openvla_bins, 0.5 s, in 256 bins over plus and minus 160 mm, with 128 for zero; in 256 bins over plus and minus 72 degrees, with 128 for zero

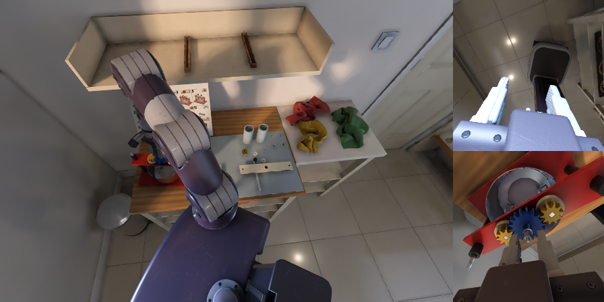R -297 12 814, -8 68 73, 92 33 -20, 27. L -393 464 421, 0 53 85, 40 -78 48, 60. Base. Head -67 58. Camera 896, 0 -53 -85

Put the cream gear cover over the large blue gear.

173 109 101 133 141 134 74 128 128 128 128 128 128 163 128 128 128 128 128
